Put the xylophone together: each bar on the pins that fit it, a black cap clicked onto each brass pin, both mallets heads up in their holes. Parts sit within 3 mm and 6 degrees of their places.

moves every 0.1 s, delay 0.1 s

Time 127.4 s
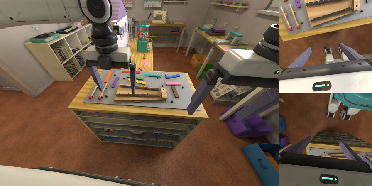C546 R555562288500600500401500514128e621508255 L477572323500600500599500486128e406506298 E508547

hold
B500500503
B501500510
B502500520
B502500531
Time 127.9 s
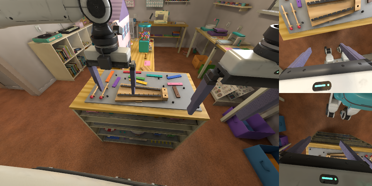C546 R555562288500600500401500514128e621508254 L476572323500600500599500486128e406506299 E508547

R499500501 L499500500 B503500541
B504500549
L499500500 B504500556
B504500562
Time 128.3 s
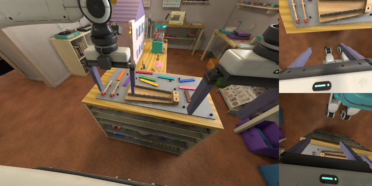C546 R555562288500600500401500514128e622508252 L476572323500600500599500486128e407506300 E508547

B505501568
B506501573
B506500576
B505500577
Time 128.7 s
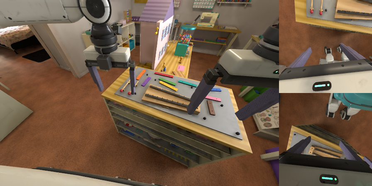C546 R555562288500600500401500514128e622508251 L476572323500600500599500486128e408506300 E508547

B505501577
L499500500 B506501576
B506500573
B505500570
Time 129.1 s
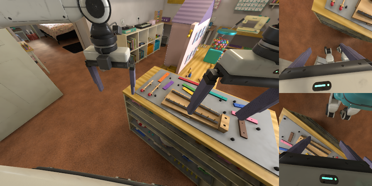C546 R555562288500600500401500514128e622508251 L476572323500600500599500486128e408506300 E508547

B504500565
B504500558
B504500551
L501500500 B504500543
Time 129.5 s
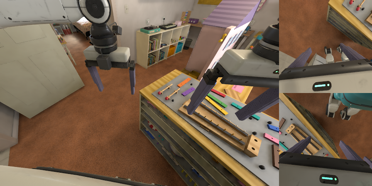C546 R555561288500600500401500514128e621508255 L476572323500600500599500486128e405506298 E508547

B503500533
B502500524
L501500500 B501500514
R501500499 L502500500 B502500504
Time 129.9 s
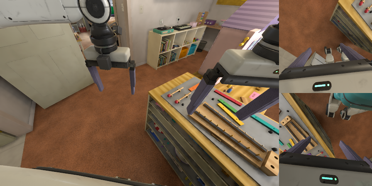C546 R555562288500600500401500514128e621507254 L476572323500600500599500486128e406506299 E508547

B509500495
B522500489
B536500483
B547499478
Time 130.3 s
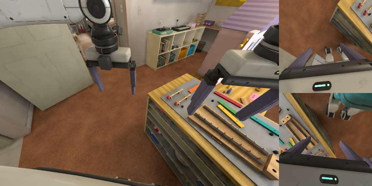C546 R555561288500600501401500514128e621508254 L477572323500600500599500486128e405506296 E508546

B554499475
B558499473
B559498472
B556498474
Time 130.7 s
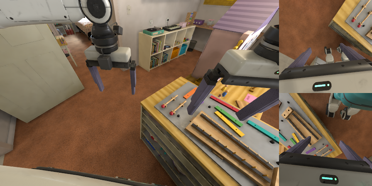C546 R555561288500600500401500514128e620508253 L477572323500600500599500486128e404506294 E508547

B549499477
B539500481
L499499498 B527500486
B514500493
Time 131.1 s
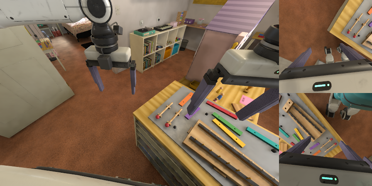C546 R555562288500600500401500514128e621508253 L477572323500600500599500486128e405506296 E508547

hold
hold
hold
hold
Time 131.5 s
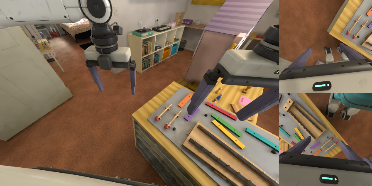C546 R555561288500600500401500514128e621508255 L477572323500600500599500486128e406506299 E508547

hold
hold
hold
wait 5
R504497502500503500460 L492500497
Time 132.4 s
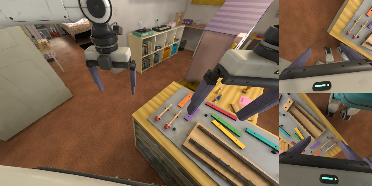C546 R555562288500600500401500514128e621508255 L477572323500600500599500486128e406506298 E508547

R509495505500507500460 L483500493
R516494510500511500460 L470500489
R523495515500514500500 L460500485
R528498517500517500500 L454500483
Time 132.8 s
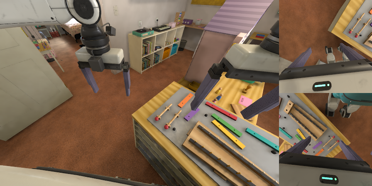C546 R559560290500600500403500524128e622508253 L469572320500600500599500486128e398508295 E508547

R530500519500518499460 L451500482e460513467
R531500520500518499460 L450500481e462515463
R532500520500519499477 L450500481
R532500520501519499500 L450500481
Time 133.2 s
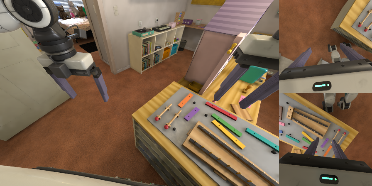C546 R572559299500600499413500549048e625511249 L448572312501600500599499486128e380514280 E508547

R532500520501518499500e503501495 L450499482
R532500520500518500500 L452499482
R531500520500519500500 L456500483
R530502519501518499500 L467500488
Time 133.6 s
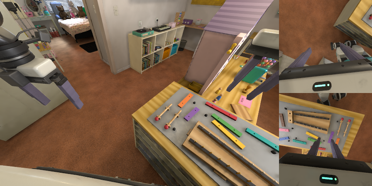C546 R585559306500600500428500569045e627513248 L428572305501600501599499486128e367526261 E508547

R529505518501518499500 L478500493
R527511517500519499500 L489500496
R524517515500519499500 L497500499
R520523513501518500500
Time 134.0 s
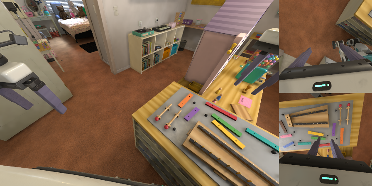C546 R600562315500600499454500589045e627515249 L415572300501600500599499486128e364533253 E508547

R518527511501518500500
R517531510500518499500e501506501
R516532510500518499500
R515532510501518500500
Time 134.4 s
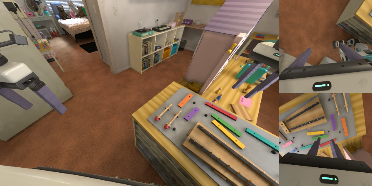C546 R608574320500600499482501598045e628518249 L415572300500600500599500486128e364533253 E508547

R515532510501519500500
R515532510500518500500
R515532510500518500500
R516533510501518500500
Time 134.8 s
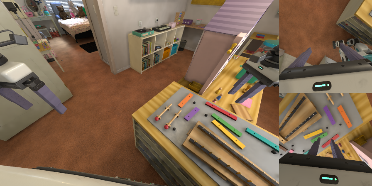C546 R615588325500600499510501599045e628523251 L415572300500600500599500486128e364533253 E508547

R516532510501518499500
R516532509500518499500
R515532510500519500500
R515532510501519500500
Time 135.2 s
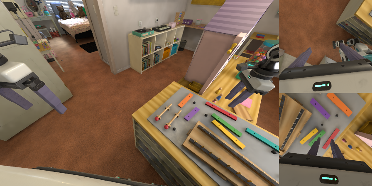C546 R622603329500600499538501593045e627528255 L415572300500600500599500486128e364533253 E508547

R516532509501518500500
R515530509500517500500
R513528509500516499500e492511512
R509523507501511499500e493506510
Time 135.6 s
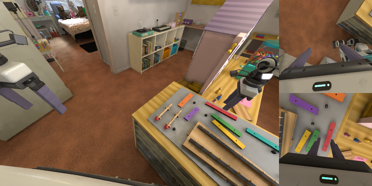C546 R629617333499600499562501578045e624534261 L415572300500600500599500486128e364533253 E508547

R506517504501506500500e496505506
R503509501e499505502
R500503500
hold
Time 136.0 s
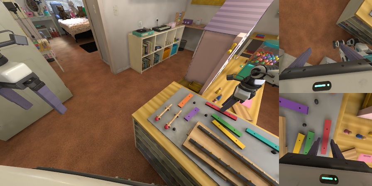C546 R632625335499600500571501570045e622537264 L415572300500600500599500486128e364533253 E508547

hold
R500506500
R500512500
R500515500
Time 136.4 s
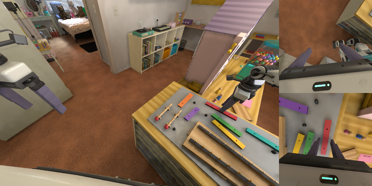C546 R632626335500600500571500570045e622537264 L415572300500600500599500486128e364533253 E508547

R500513500
R499508500
hold
hold
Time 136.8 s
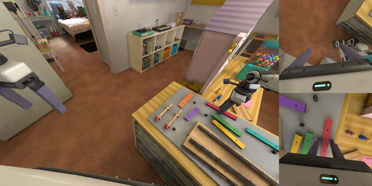C546 R632631335500600500571500570045e621540265 L415572300500600500599500486128e364533253 E508547

R500500500500500500460
R501500500500500500460
R500500500500500500460
hold
R500500500500500500473
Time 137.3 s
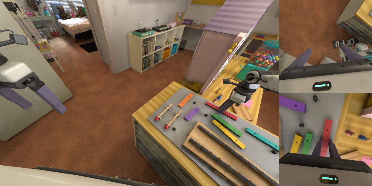C546 R632631335500600500571500570027e621540265 L415572300500600500599500486128e364533253 E508547

hold
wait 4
R500492500
R499483499500501500500
R495478496500507500500
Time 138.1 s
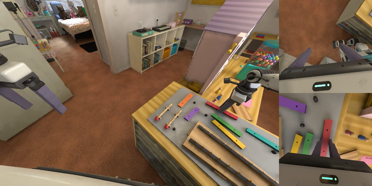C546 R632629335500600500571500570027e621539265 L415572300500600500599500486128e364533253 E508547

R490477492500514500500
R487476491500517500500
R486476489499518500500
R484480487499518500500
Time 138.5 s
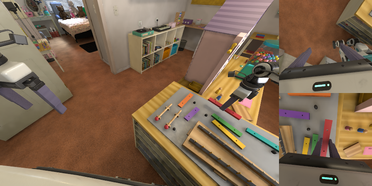C546 R627618332500600501584500554027e625533259 L415572300500600500599500486128e364533253 E508547

R481485486499519500500
R478491484500519501500
R476495482500518501500
R475498481500518500500
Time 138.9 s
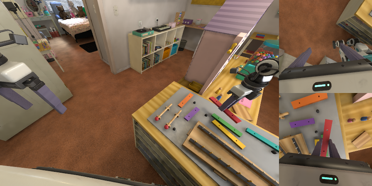C546 R618612325500600501596500528027e628530253 L415572300500600500599500486128e364532253 E508547

R475500481499519500500
R474500482499519501500e503496492
R474500482500519501500
R474500481500519500500
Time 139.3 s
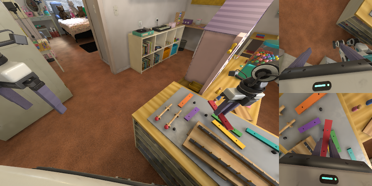C546 R607612317500600500600500499027e630529248 L415572300500600500599500486128e364533253 E508547

R474500481499519500500
R475500481499519501500
R475500481500519501500
R474500480500518500500
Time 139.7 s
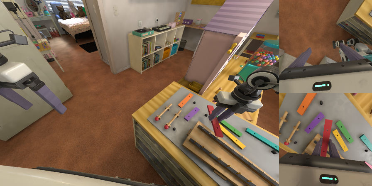C546 R595612309500600500595500470027e631528245 L415572300500600500599500486128e364533253 E508547

R474500481500518500500
R474500481500519501500
R475501482499519501500e498496504
R477503483499518500500
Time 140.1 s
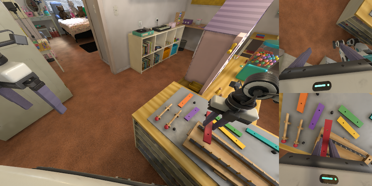C546 R584612300500600501583500444027e632528244 L415572300500600500599500486128e364533253 E508547

R479504485500516500500
R486507489500512501500
R493508495500507501500
R497506498
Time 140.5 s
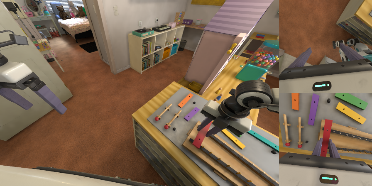C546 R576615295500600501570500428027e631528246 L415572300500600500599500486128e364533253 E508547

R499502499500501500500
R500500500
hold
hold
hold
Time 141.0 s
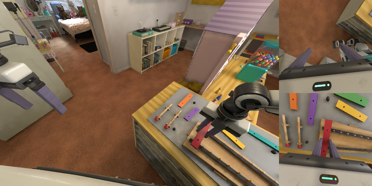C546 R576616294500600500568500427027e631529247 L415572300500600500599500486128e364533253 E508547

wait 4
R500504500
R499508500500500499500
R499510500
R500510500
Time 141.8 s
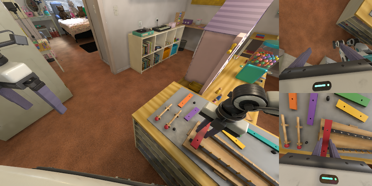C546 R575618294500600501568500427027e630529248 L415572300500600500599500486128e364533253 E508547

R500510499
R500509499500500500518
R500506500
hold
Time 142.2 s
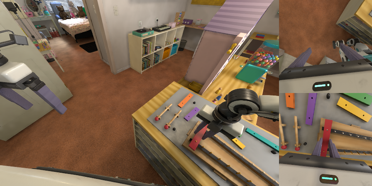C546 R575622294501600500568500427027e630531249 L415572300500600500599500486128e364533253 E508547

hold
hold
hold
R500492501
R501485505
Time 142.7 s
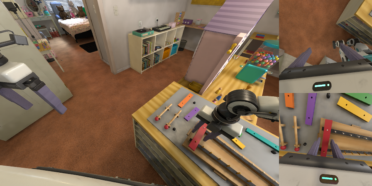C546 R575623294501600500568500427045e630531249 L415572300500600500599500486128e364533253 E508547

R503483518
R504484533e491490517
R505489543e486490525
R505494548500501500500
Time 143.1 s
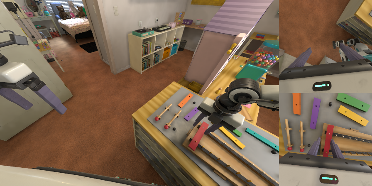C546 R577616302501600500568500427045e628528252 L415572300500600500599500486128e364533253 E508547

R506498550
R507500550
R507500550
R506500550500501500500
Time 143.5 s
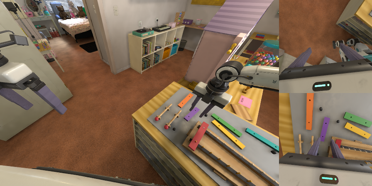C546 R579614324501600499567499426045e620527265 L415572300500600500599500486128e364533253 E508547

R506503550
R506506549
R506513544
R506519537
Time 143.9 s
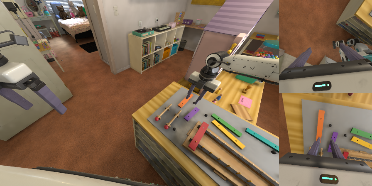C546 R582615346500600498567499426045e608531279 L415572300500600500599500486128e364533253 E508547

R504520523502501500500
R502517510
R502510503501500499500
R501504501
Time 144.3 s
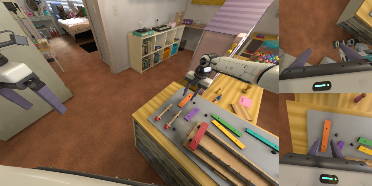C546 R584623357499600499566500425045e598538286 L415572300500600500599500486128e364533253 E508547

hold
hold
hold
hold
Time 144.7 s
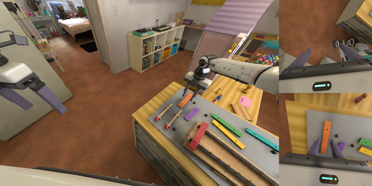C546 R584624357500600500566500425045e598539286 L415572300500600500599500486128e364533253 E508547

R500506500
R500512500
R500515500
R500514500
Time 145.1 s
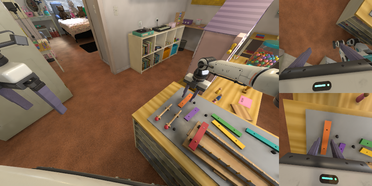C546 R584628357500600500566500425045e597540286 L415572300500600500599500486128e364533253 E508547

R499509500
hold
R500500500
R501500500500500500460
R501500500500500500460
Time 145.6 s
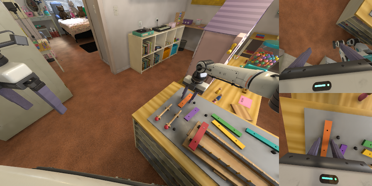C546 R584631357500600500566500425045e596542286 L415573300500600500599500486128e364533253 E508547

R500500500500500500460
R500500500500500500470
hold
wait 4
R500493500
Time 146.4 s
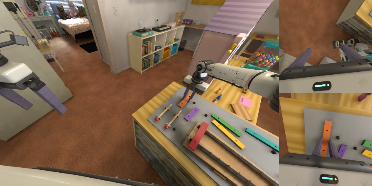C546 R584631357500600500566500425027e596542286 L415572300500600500599500486128e364533253 E508547

R499484498
R499475490e515480493
R500471481e522474486
R500470471e529475478
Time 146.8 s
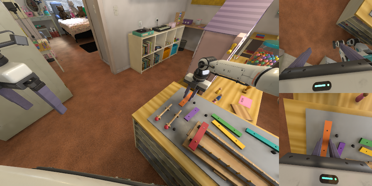C546 R584624355501600500566500425027e600538285 L415573300500600500599500486128e364533253 E508547

R499473462
R498481456499499501500
R498489452
R499495450
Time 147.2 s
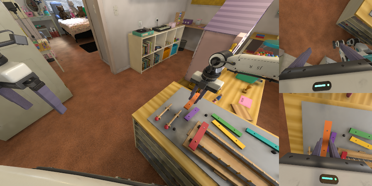C546 R583613340500600501567501426027e614528273 L415572300500600500599500486128e364533253 E508547

R499499450
R499501450498499500500
R499501451e518500470
R498501451e517500468
